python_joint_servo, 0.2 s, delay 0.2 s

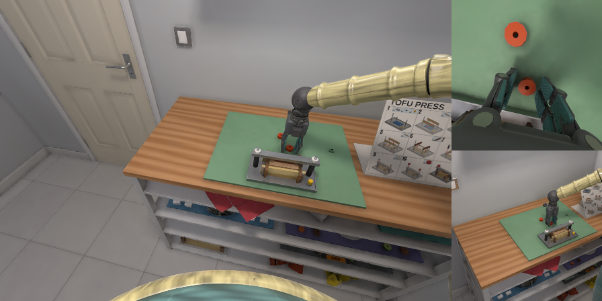R joints 117 36 41 96 -69 -58 -125, 791 -245 34, 1 0 -100, -18 -98 0, 46. Torso joints 648. Base. Camera 132 3 640, 71 3 -70, 5 -100 0
arm.servo_j([2.045, 0.630, 0.716, 1.679, -1.198, -1.008, -2.189])
arm.gripper.move(0.046)
torso.move(0.648)
base.move(0.000, 0.000, 0.000)

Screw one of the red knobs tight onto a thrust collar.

arm.servo_j([2.044, 0.630, 0.716, 1.678, -1.198, -1.008, -2.190])
arm.gripper.move(0.026)
